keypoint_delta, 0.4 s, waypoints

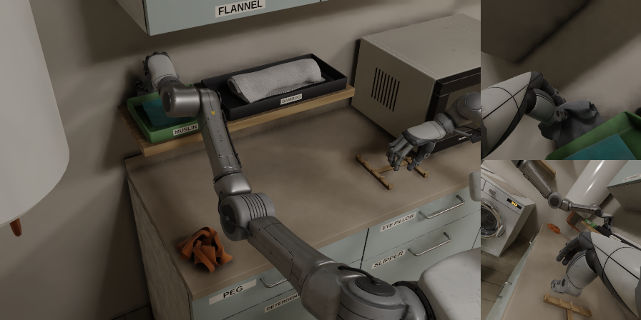R 467 882 1128, -35 93 -10, -89 -37 -27, 42, tips 14 22 134, 25 80 136, 6 80 135, -12 80 132. L -244 653 1274, -37 58 73, 26 82 -52, 0, tips 17 -40 135, 25 -56 136, 6 -56 136, -11 -53 132. Base. Camera 996, 0 61 80, 100 1 0

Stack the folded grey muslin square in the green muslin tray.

R500500500496498499504502501t500500500i500500500m500500500r500500500 L525519450505510491506518488t503478492i497513495m500506497r500501499 B500500500
